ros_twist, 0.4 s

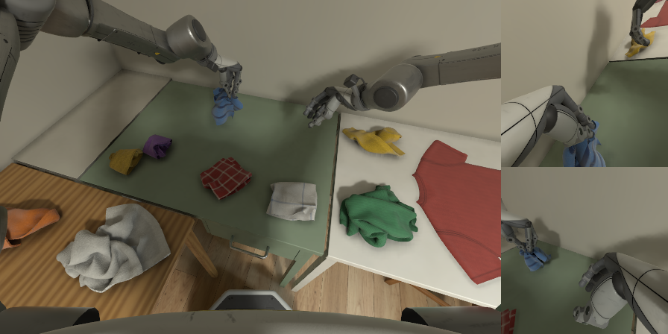R 641 -184 953, -4 58 -82, 100 -5 -8, 36, tips 14 24 134, 25 77 136, 6 76 136, -11 77 131. L 772 64 950, 0 0 -100, -68 73 0, 0, tips 17 -43 135, 26 -53 136, 10 -58 136, -11 -52 132. Base. Head 0 53. Camera 131 -1 1394, 59 0 -80, 0 -100 0

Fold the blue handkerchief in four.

right_twist: {linear: {x: 0.000, y: 0.000, z: 0.000}, angular: {x: 0.00, y: 0.00, z: 0.00}}
right_gripper: {position: 0.036}
right_thumb: {thumb_x: 0.000, thumb_y: 0.000, thumb_z: 0.000}
right_index: {index_x: 0.000, index_y: 0.000, index_z: 0.000}
right_middle: {middle_x: 0.000, middle_y: 0.000, middle_z: 0.000}
right_ring: {ring_x: 0.000, ring_y: 0.000, ring_z: 0.000}
left_twist: {linear: {x: -0.053, y: 0.001, z: 0.140}, angular: {x: 0.00, y: 0.00, z: 0.00}}
left_gripper: {position: 0.000}
left_thumb: {thumb_x: -0.002, thumb_y: 0.002, thumb_z: 0.000}
left_index: {index_x: 0.000, index_y: 0.000, index_z: 0.000}
left_middle: {middle_x: 0.000, middle_y: 0.000, middle_z: 0.000}
left_ring: {ring_x: 0.000, ring_y: 0.000, ring_z: 0.000}
cmd_vel: {linear: {x: 0.000, y: 0.000}, angular: {z: 0.000}}
head: {pan: 0.00, tilt: 0.00}
